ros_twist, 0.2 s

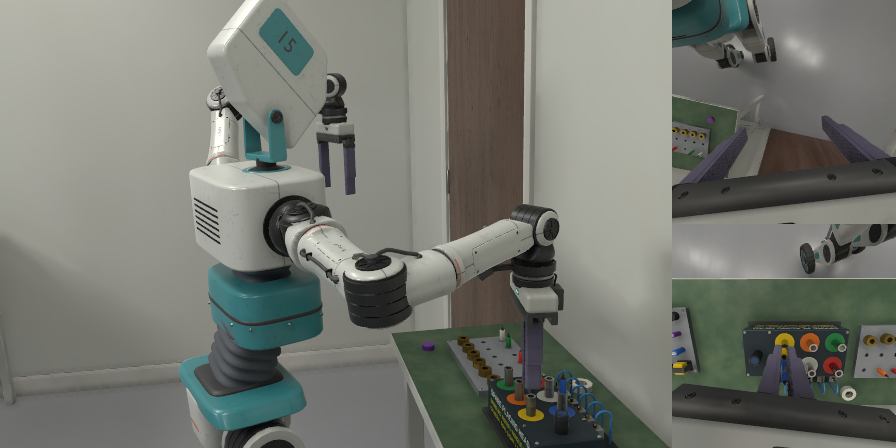R 306 -525 135, 0 0 -100, 50 87 0, 10. L 360 255 343, 0 0 -100, 0 100 0, 128. Base. Camera -417 -1294 652, 43 87 -23, 89 -45 -5

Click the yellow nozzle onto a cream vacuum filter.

right_twist: {linear: {x: 0.006, y: 0.001, z: 0.000}, angular: {x: 0.00, y: 0.00, z: 0.00}}
right_gripper: {position: 0.000}
left_twist: {linear: {x: 0.000, y: 0.000, z: 0.000}, angular: {x: 0.00, y: 0.00, z: 0.00}}
left_gripper: {position: 0.128}
cmd_vel: {linear: {x: 0.000, y: 0.000}, angular: {z: 0.00}}
